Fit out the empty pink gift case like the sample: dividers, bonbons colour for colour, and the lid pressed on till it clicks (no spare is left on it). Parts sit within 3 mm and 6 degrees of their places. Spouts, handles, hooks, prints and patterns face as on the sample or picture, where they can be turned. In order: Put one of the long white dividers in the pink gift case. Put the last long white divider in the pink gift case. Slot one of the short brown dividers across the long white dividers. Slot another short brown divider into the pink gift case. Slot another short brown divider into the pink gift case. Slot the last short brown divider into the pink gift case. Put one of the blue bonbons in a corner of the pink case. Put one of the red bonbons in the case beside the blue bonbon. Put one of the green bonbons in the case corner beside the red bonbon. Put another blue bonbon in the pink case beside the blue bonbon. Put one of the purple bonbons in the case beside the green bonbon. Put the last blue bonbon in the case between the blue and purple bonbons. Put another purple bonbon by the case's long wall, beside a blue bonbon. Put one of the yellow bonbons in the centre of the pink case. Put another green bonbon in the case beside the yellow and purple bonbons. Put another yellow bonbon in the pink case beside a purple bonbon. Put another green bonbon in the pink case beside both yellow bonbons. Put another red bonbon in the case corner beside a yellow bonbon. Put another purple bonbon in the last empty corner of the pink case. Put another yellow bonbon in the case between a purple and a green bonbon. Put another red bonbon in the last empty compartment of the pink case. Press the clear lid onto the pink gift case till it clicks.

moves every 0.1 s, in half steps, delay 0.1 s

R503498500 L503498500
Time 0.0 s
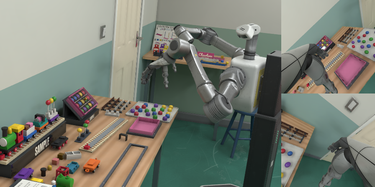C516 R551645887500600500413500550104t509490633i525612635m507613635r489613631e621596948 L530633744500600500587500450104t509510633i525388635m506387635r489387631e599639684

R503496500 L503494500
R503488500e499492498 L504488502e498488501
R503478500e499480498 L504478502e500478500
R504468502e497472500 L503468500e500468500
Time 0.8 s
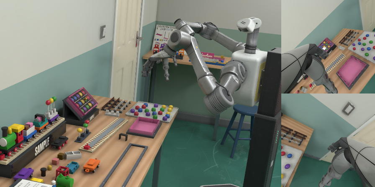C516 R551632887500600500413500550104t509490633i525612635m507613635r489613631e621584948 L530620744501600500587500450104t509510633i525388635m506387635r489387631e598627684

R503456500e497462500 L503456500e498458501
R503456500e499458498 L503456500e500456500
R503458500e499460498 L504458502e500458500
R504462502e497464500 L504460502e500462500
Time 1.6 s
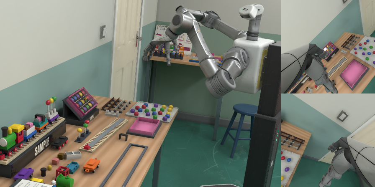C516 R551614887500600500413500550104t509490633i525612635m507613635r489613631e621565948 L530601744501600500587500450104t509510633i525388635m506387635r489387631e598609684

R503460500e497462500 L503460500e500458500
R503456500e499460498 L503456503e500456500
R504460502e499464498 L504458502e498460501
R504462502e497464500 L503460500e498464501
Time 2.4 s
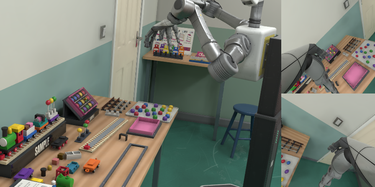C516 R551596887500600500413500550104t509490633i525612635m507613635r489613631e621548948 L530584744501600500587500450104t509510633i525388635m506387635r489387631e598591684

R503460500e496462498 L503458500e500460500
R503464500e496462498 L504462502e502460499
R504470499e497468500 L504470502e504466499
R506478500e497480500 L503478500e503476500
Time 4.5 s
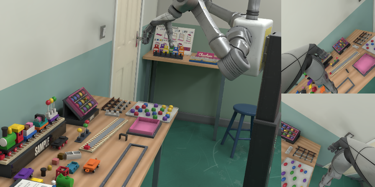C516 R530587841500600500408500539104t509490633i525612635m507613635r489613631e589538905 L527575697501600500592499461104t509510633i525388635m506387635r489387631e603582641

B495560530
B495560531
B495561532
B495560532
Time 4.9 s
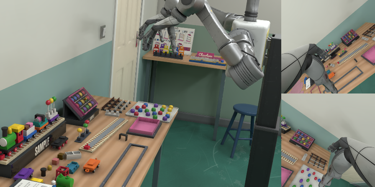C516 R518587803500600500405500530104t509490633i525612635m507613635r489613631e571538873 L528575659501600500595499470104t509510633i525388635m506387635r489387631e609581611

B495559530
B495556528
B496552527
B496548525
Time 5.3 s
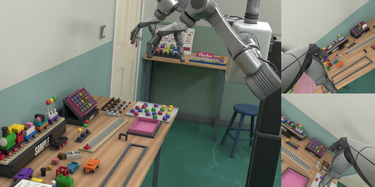C516 R509587765500600500402500522104t509490633i525612635m507613635r489613631e556538841 L533575623501600500598500479104t509510633i525388635m506387635r489387631e617581583

B496543522
B497538520
B498532517
B498525513
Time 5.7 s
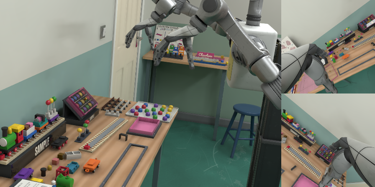C516 R506587738500600500401500515104t509490633i525612635m507613635r489613631e548538819 L538575597500600500599500485104t509510633i525388635m506387635r489387631e625581565

B499517509
B500510505
hold
hold
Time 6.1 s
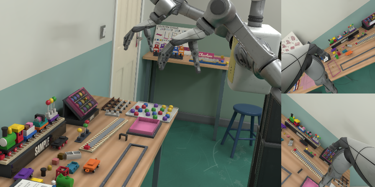C516 R505587728500600500401500513104t509490633i525612635m507613635r489613631e545538812 L540575588500600500599500488104t509510633i525388635m506387635r489387631e627581559

hold
hold
hold
hold
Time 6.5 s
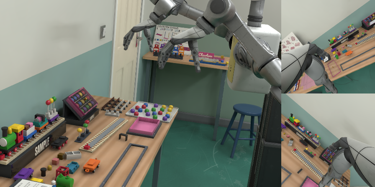C516 R505587729500600500401500513104t509490633i525612635m507613635r489613631e545538811 L540575589500600500599500488104t509510633i525388635m506387635r489387631e627581559

hold
hold
hold
hold
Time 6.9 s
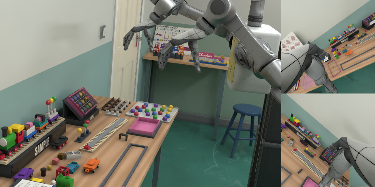C516 R505587728500600500401500513104t509490633i525612635m507613635r489613631e545538811 L540575589501600500599499488104t509510633i525388635m506387635r489387631e627581559

R503498500r499486501
Rr499458493
Ri501500500r500436464
Rr501450445
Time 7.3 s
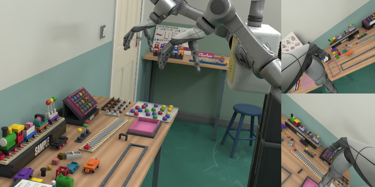C516 R505587728500600500401500513104t509490633i525612635m507613635r488581628e545538811 L540575589501600500599500488104t509510633i525388635m506387635r489387631e627581559

Rr502476454
Rr501495479
Rr501499493
Rr500500495
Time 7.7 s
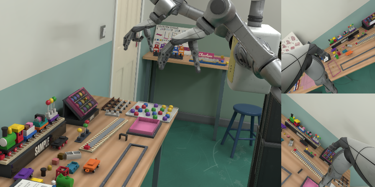C516 R505587728500600500401500513104t509490633i526612635m507613635r489543576e545538811 L540575589501600500599500488104t509510633i525388635m506387635r489387631e627581559

R506500500497500500500r500501496
R509504498490504495500
R513512491481508490500e501510507
R523518483469512482500e503514513
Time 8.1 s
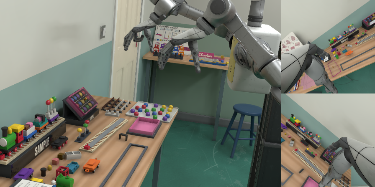C516 R506588727503600495401504515104t509490633i526612635m507613635r489544571e545540813 L540575589501600500599500488104t509510633i525388635m506387635r489387631e627581559

R532522476454520474500e507522523
R537518469442530465500e509534532
R538510465434538456500e512540539
R536496462425550446500e516546544
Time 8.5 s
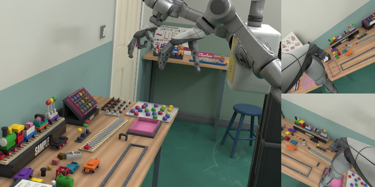C516 R513592719520589458409533526104t509490633i526612635m507613635r489544571e547546820 L540575589501600500599500488104t509510633i525388635m506387635r489387631e627581559

R527478464416562435500e523552552
R509458471410574422500e528556555
R484442487407584409500e534554555
R452434515406592399500e539556556
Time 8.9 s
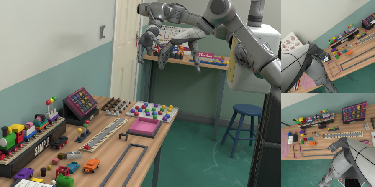C516 R516584709518533407456587523104t509490633i526612635m507613635r489544571e553556831 L540575589501600500599500488104t509510633i525388635m506387635r489387631e627582559

R418436549404600390500e547564562
R391452588402604381500e552562558 Le500494500
R371478626401606374500e558558556 Le500494500
R363516663398606371500e560556552
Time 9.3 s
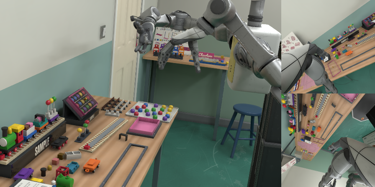C516 R493570722446481418535584457104t509490633i526612635m506613635r489544571e564567844 L540575589501600500599499488104t509510633i525388635m506387635r489387631e627581559

R372556695397606375500e567552551
R393596720398610380500
R426628728401610387500
R463648725406608399500
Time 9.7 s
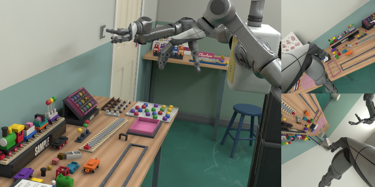C516 R465587767404525488511494401104t509490633i526612635m506613635r489544571e578574854 L540575589500600500599500488104t509510633i525388635m506387635r489387631e627581559

R499660718412608409500
R533660700421606420500e560522528
R561652677432602432500e553516523
R577638652445594442500e544510518
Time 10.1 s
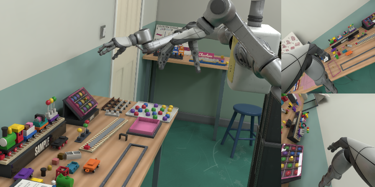C516 R467623813446583515426461445104t509490633i526612635m506613635r489544571e591579861 L540575589500600500599500488104t509510633i525388635m506387635r489387631e627581559

R582618624456584451500e539504514
R581596599466572460500e530502511
R571572574477556470500
R554550551485540479500
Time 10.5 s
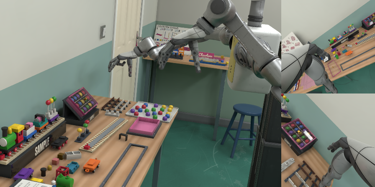C516 R485648838485599505401485507104t509490633i526612635m506613635r489544571e599580864 L540575589500600500599500488104t509510633i525388635m506387635r489387631e627581559

R534528531491524487500
R516510513498510494500
hold
R502498499502500499500
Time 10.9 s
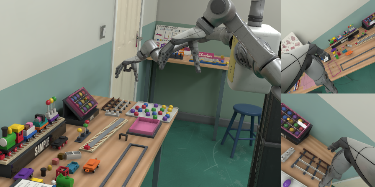C516 R491654843493600501403493523104t509490633i526612635m506613635r489544571e601580864 L540575589501600500599500488104t509510633i525388635m506387635r489387631e627581559

hold
Rt500503501i500498501m500499500
R503504500t501506501i500495501m500495500
R503510500t501509500i500492500m500492500
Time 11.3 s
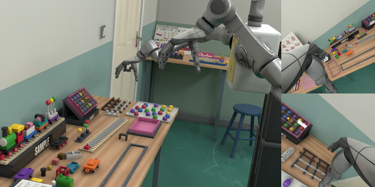C516 R491654843494600501403494523104t509491633i526611635m506612635r489544571e600580864 L540575589501600500599499488104t509510633i525388635m506387635r489387631e627581559

R503516500t502510500i500492499m500490500
R501516502t502510500m500490500
R503516500t502510500i500494499m500489500
R503516500t502510500i500492500m500489500
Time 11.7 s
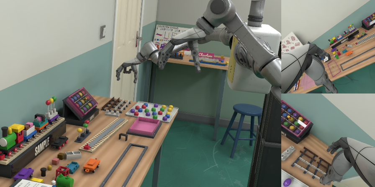C516 R491657843494600502403494523080t511504634i526601635m506600635r489544571e600582863 L540575589501600500599499488104t509510633i525388635m506387635r489387631e627581559

R503516500t502510500i500490500m500489500
R502514499t502510500i500490500m500490500
R502516499t502510500i500490500m500489500
R503516500t501509500i500489500m500489500
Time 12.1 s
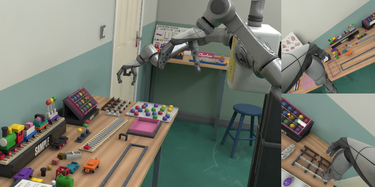C516 R491661843494600501403494523054t513517634i526588635m506586635r489544571e600585863 L540575589501600500599500488104t509510633i525388635m506387635r489387631e627581559

R503516500t501509500i500489500m500489500
R501516502t501509500i500489500m500495500
R501516502t501507500i500496500m500495500
R503514500t500502500i500496500m500496500
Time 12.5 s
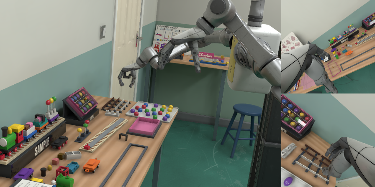C516 R491665843494600501403494523030t515528634i526575635m506575635r489544571e599588862 L540575589501600500599500488104t509510633i525388635m506387635r489387631e627581559

R503514500i500499500m500499500
R503516500t501509498i499493499m500495498r500500498
R503516500t500501500i500499500m500499500r500499500
R503516500t500504499i500498499m500497499r500499500
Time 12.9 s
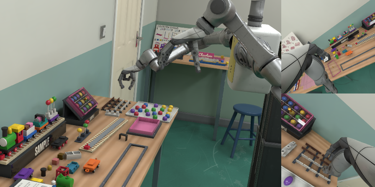C516 R491669843494600502403494523021t516533633i525570635m506570634r489544570e599590862 L540575589501600500599500488104t509510633i525388635m506387635r489387631e627581559

R502516499t500510497i500495499m500494498r500500498
R503516500500502500500t500498500i500501500m500501500r500501500
R501516502t499495501i500502501e495504497
R501516502r500500502e495504497
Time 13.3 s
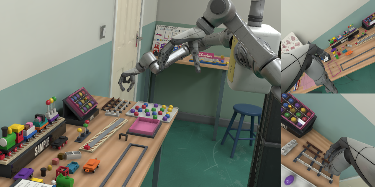C516 R491673843494600501403494524016t516536632i525569634m506568634r489544570e598592861 L540575589501600500599500488104t509510633i525388635m506387635r489387631e627581559

R502514499t499497501
R502516499
R503516500
R504516502
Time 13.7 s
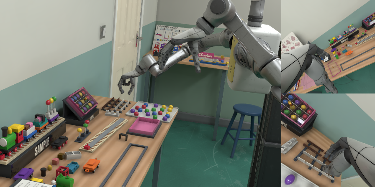C516 R491676843494600501403494524024t515530634i525571635m506571635r489543571e598595860 L540575589501600500599500488104t509510633i525388635m506387635r489387631e627581559

R503516500
R503516500
R501514502
R500514500
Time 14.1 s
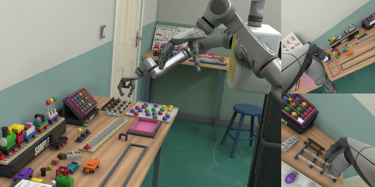C516 R491680843494600501403494524024t515530634i525571635m506571635r489543571e598597859 L540575589501600500599500488104t509510633i525388635m506387635r489387631e627581559

R502514499
R503516500
R503516500
R503514500
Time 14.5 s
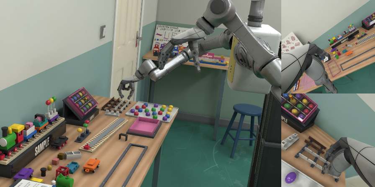C516 R491684843494600502403494524024t515530634i525571635m506571635r489543571e598600858 L540575589501600500599500488104t509510633i525388635m506387635r489387631e627581559

R501508502
R501502502
hold
hold
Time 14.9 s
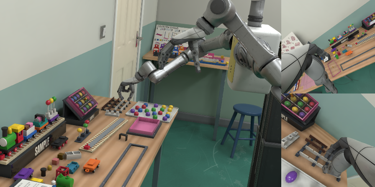C516 R491686843494600502403494523024t515530634i525571635m506571635r489543571e598601858 L540575589501600500599499488104t509510633i525388635m506387635r489387631e627581559

hold
hold
R503498500
hold
R503496500
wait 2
R501512502
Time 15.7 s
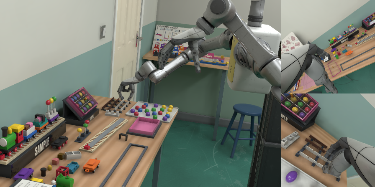C516 R491685843494600502403494524024t515530634i525571635m506571635r489543571e598601858 L540575589501600500599500488104t509510633i525388635m506387635r489387631e627581559

R501526502
R501532502
R503532500
R503528500501498502500
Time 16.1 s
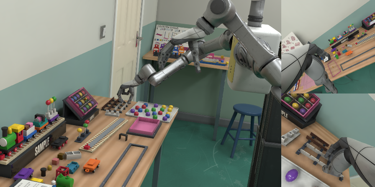C516 R491692844494600501403494523024t515530634i525571635m506571635r489543571e597606856 L540575589501600500599499488104t509510633i525388635m506387635r489387631e627581559

R503522500
R503510500
R503502500
Rm501500501
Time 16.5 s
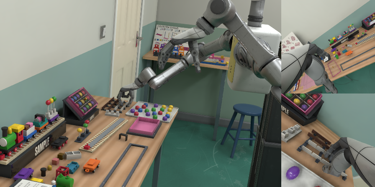C516 R491695844494600502403493523024t515530634i525571635m506571635r489543571e597608855 L540575589500600500599500488104t509510633i525388635m506387635r489387631e627581559

Rt500502500i500499500
Rt501505500i500496500m500496500
Ri500496500m500495500
Rt501504500i500495500m500495500
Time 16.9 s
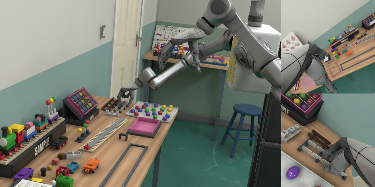C516 R491695844494600502403493523017t516534634i525568635m507568635r489543571e597608855 L540575589501600500599500488104t509510633i525388635m506387635r489387631e627581559

Rt500503500i500495500m500495500
Rt500503500i500495500m500495500
Rt500503500i500495500m500495500
Rt501503500i500495500m500495500
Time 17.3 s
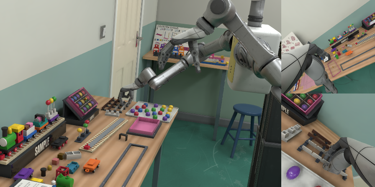C516 R491695844494600502403494523007t516538634i525562635m507562635r489543571e597608855 L540575589501600500599499488104t509510633i525388635m506387635r489387631e627581559

Rt501503500i500495500m500495500
Rt501503500i500495500m500495500
Rt501503501i500496500
Rm500499500
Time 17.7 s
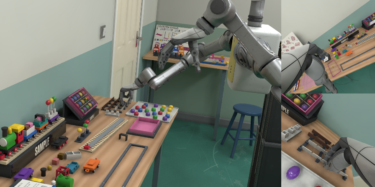C516 R491695844494600502403494523000t517541635i526557636m507557636r489543571e597608855 L540575589501600500599500488104t509510633i525388635m506387635r489387631e627581559

Rt500505498i499497498m499497498r500500499
Rt501512495i498494497m499494496r500500497
R501498502t502516493i498492496m499491495
R501486502t501515494m500492496r500500497
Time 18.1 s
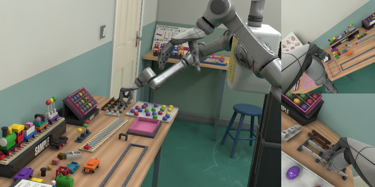C516 R491695844494600502403494523000t517542634i525556635m506556635r489543569e597608855 L540575589501600500599499488104t509510633i525388635m506387635r489387631e627581559

R503468500t501515494i498492497r500500497
R503448500t501515494r500500497
R503432497t501515494r500500497e498450520
R510428478t501515495r500501497e504448520
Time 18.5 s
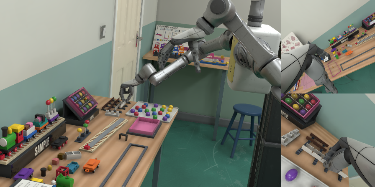C516 R491685843493600502403493523000t517543634i525556635m508555635r489543565e598601858 L540575589501600500599499488104t509510633i525388635m506387635r489387631e627581559

R519436455t501515495r500501497e509462516
R530458430t501515495r500501497e509486508
R538484412t501515494e507508499
R542498404t501515494r500501498e502522493
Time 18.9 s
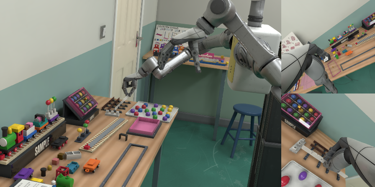C516 R497676830493600502403493523000t517543634i525556635m508555635r489545562e601597860 L540575589501600500599499488104t509510633i525388635m506387635r489387631e627581559

R541500403t501515494e497528490
R542502404t501515495r500502499e494532487
R540500405t501515495e490532485 L503498500
R542500404t501515495e486536480
